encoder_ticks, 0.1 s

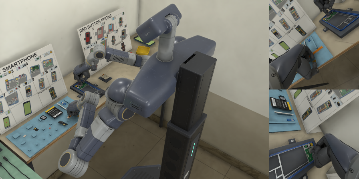R joints 19 56 -60 81 45 -72 5, 569 -13 31, 0 0 -100, 77 64 0, 0, tips 21 44 80, 17 47 124, 6 44 74, -10 40 66, -22 39 60. L joints 72 51 -104 128 19 -80 53, 404 170 3, 4 0 -100, -100 5 -4, 5, tips 17 -33 107, 18 -61 108, 6 -43 74, -10 -40 66, -22 -39 59. Torso joints 537. Base. Camera -434 849 1078, 45 -62 -64, -79 -61 4
2269,2680,1369,2974,2565,1229,2110,0,21,44,80,17,47,124,6,44,74,-10,40,66,-22,39,60,2862,2632,859,3507,2268,1143,2651,5,17,-33,107,18,-61,108,6,-43,74,-10,-40,66,-22,-39,59,537,0,0,2048

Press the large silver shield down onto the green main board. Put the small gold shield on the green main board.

2270,2678,1368,2973,2565,1231,2108,0,21,45,80,17,48,125,6,44,74,-10,40,66,-22,39,60,2866,2631,854,3507,2265,1146,2651,4,17,-33,106,18,-61,108,6,-43,74,-10,-41,66,-21,-39,59,537,0,0,2048
